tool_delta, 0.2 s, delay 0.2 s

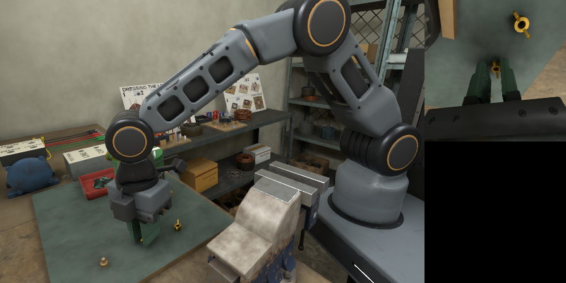R -131 304 357, 0 100 0, 90 0 -43, 17. Base. Camera 1259, -1 34 94, 100 2 0

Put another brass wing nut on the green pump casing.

R500500500500500500490 B500500500
